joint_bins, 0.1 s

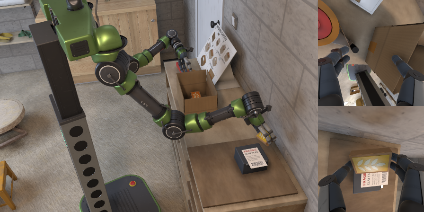R joints 31 31 86 30 -106 68, 641 -514 170, 35 -34 -88, -15 -94 30, 79, tips 0 -48 145, 12 49 147, -12 49 147. L joints 13 30 74 71 -107 92, 641 181 150, 7 -48 -88, -8 -88 47, 99, tips 0 59 145, 12 -58 146, -12 -58 147. Torso joints 669. Base. Camera -179 -1281 1193, 30 73 -61, 90 -44 -8

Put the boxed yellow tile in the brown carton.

120 127 134 119 126 96 130 128 128 128 128 128 128 128 128 128 128 128 128 128 128 128 201 128 128 128 128 128 128 128 128 128 128 128 128 128
